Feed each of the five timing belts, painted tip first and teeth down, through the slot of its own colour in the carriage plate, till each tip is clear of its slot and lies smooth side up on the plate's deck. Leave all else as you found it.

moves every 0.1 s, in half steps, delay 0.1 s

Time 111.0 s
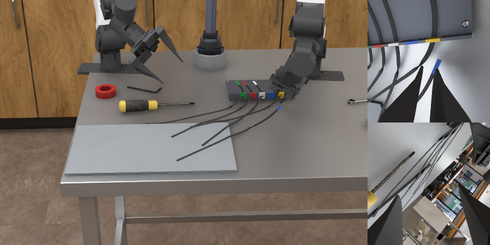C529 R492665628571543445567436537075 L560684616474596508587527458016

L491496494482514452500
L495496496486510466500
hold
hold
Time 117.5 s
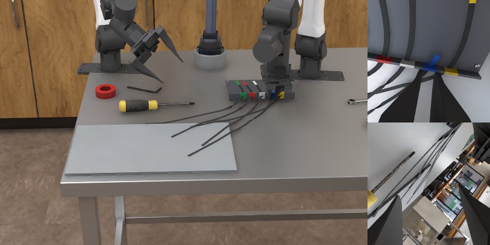C529 R492665629572543445567436538075 L557685624500600498600500501013

L504482500
L502474503496500500500
L501474513488500500510
L502480525478500502500
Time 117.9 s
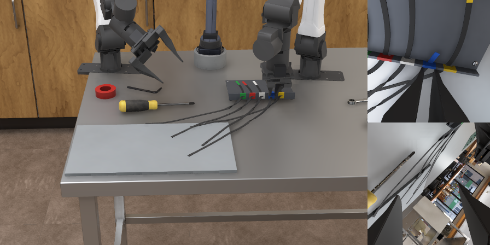C529 R492665629572543445567436538075 L557682624500600496600500501014

L505494537473500503500
L506508532481500500500
L505514516492500498500
L502512503
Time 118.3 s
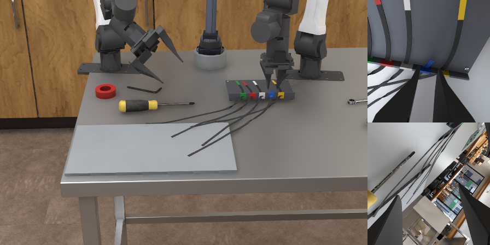C529 R492665628572543445567436538075 L558681629499598482600502501023

hold
hold
hold
L501508502
L499512503
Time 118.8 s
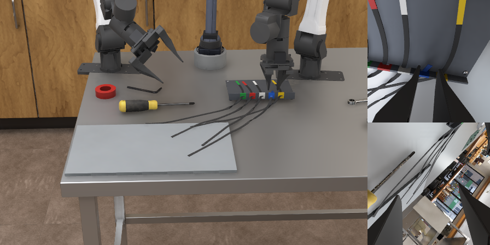C529 R492665628571543445567436537075 L558682629499598482600501501023

L498516504
L495516503
L497516502
L497512502
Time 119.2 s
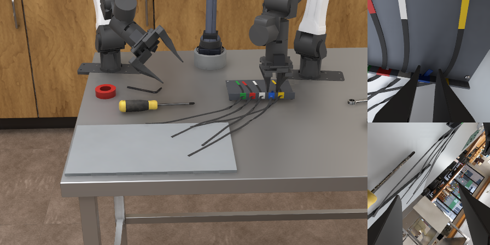C529 R492665629572543445567436538075 L557684630499598482600501501023

hold
L499508503500500500484
hold
L501508502
hold
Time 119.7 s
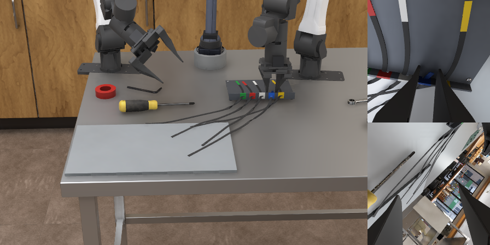C529 R492665628572543445567436538075 L557685630499598481600501501023

hold
hold
hold
hold
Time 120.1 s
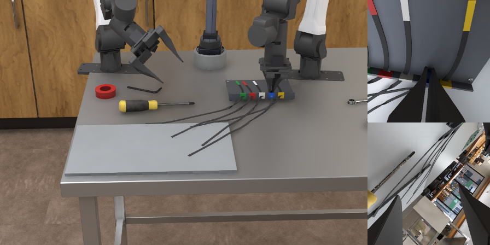C529 R492665629572543445567436538075 L557685629498598481600502500006

L501504506
L501498509500500500500
L502496515
L502496522500496500500
L495496536500486500500
L490496551500472500500
